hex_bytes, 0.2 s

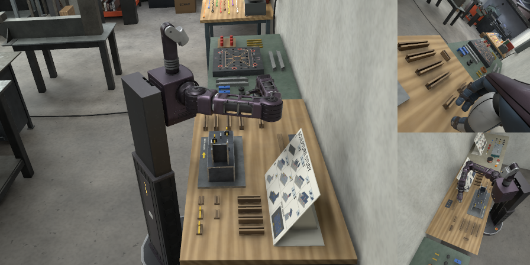R 222 1013 1729, 8 100 3, -15 -2 99, 16, tips 12 25 104, 20 53 105, 5 53 105, -9 33 55, -18 33 50. Base. Camera 1246, -4 56 83, 100 7 0

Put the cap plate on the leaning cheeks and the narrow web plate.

800800800800800800CD380080080080080080080080080080080080080080080086D7D88AE
